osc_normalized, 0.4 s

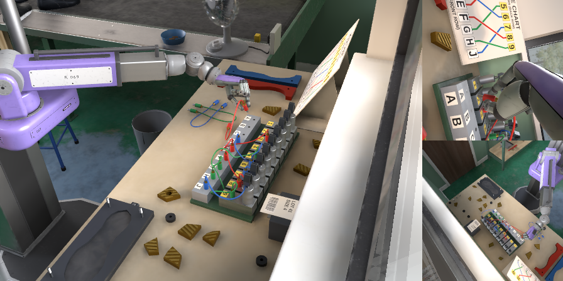R 741 343 108, 54 -40 -74, 82 47 34, 0, tips 15 36 122, 16 59 122, 7 33 70, -8 29 64, -17 31 57. Base. Camera 1186 -884 962, -34 72 -61, 92 40 -4

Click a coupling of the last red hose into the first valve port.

[0.088, 0.054, -0.036, -0.333, 0.184, 0.365, 1.00, 0.000, 0.000, 0.000, 0.000, 0.000, 0.000, 0.000, 0.000, 0.000, 0.000, 0.000, 0.000, 0.000, 0.000, 0.000, 0.000, 0.000, 0.000]
